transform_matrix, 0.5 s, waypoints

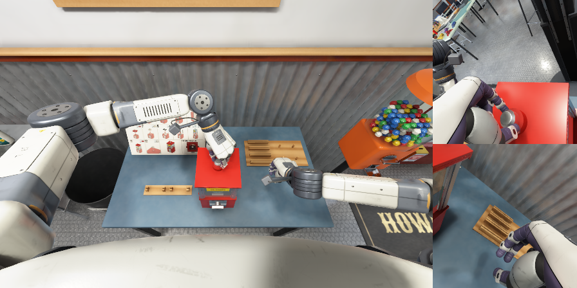R 399 -230 222, 0 0 -100, 100 0 0, 15, tips 15 32 124, 23 62 126, 6 62 126, -10 40 66, -21 39 60. L 411 -8 324, 0 -1 -100, 77 64 0, 11, tips 20 -29 124, 15 -65 125, 6 -45 62, -10 -43 55, -22 -42 51. Base. Head 0 56. Camera 121 0 864, 56 0 -83, 0 -100 0
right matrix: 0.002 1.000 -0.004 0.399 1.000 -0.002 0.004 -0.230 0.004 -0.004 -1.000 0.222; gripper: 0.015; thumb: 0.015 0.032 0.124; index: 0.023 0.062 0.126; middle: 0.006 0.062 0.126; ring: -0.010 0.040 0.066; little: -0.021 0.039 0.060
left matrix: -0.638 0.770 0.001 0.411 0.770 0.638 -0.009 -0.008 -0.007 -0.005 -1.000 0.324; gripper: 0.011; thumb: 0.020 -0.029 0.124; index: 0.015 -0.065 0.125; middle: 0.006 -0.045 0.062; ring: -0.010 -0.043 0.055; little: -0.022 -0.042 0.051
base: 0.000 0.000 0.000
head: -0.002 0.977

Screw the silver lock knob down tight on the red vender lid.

right matrix: 0.002 1.000 -0.004 0.399 1.000 -0.002 0.005 -0.230 0.005 -0.004 -1.000 0.222; middle: 0.006 0.062 0.125
left matrix: -0.658 0.753 0.001 0.411 0.753 0.658 -0.009 -0.008 -0.007 -0.005 -1.000 0.324; gripper: 0.000; thumb: 0.011 -0.059 0.111; index: 0.021 -0.031 0.109; middle: 0.006 -0.044 0.063
head: -0.003 0.977
